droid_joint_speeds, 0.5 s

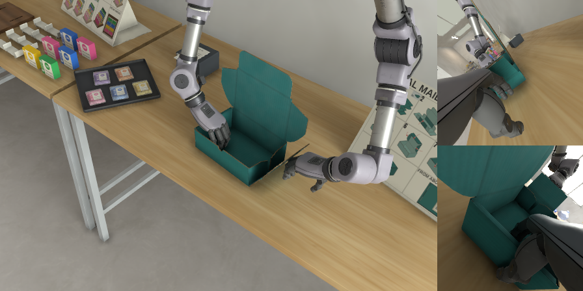R joints -44 6 68 -108 42 39, -26 -147 837, -1 -1 -100, 14 99 -1, 52, tips 15 12 125, 23 80 125, 5 80 125, -14 81 122, -35 81 109. L joints -29 15 67 -115 76 34, 48 179 872, -8 -22 -97, 35 91 -24, 56, tips 15 -14 125, 24 -85 126, 5 -84 126, -14 -85 122, -35 -82 109. Torso joints 749. Base. Camera 1059 422 1915, -66 -34 -67, -46 89 0

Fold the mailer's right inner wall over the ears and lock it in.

[0.00, 0.00, 0.00, 0.00, 0.00, 0.00, 0.46, 0.002, 0.002, 0.000, 0.000, 0.000, 0.000, 0.000, 0.002, 0.001, 0.000, 0.000, 0.000, 0.000, 0.000, 0.000, 0.05, 0.01, -0.16, 0.22, 0.23, -0.12, 0.56, 0.000, -0.005, 0.000, 0.000, 0.011, 0.000, 0.000, 0.012, 0.000, 0.000, 0.012, 0.000, 0.001, 0.006, 0.000, 0.000, 0.000, 0.000, 0.000]
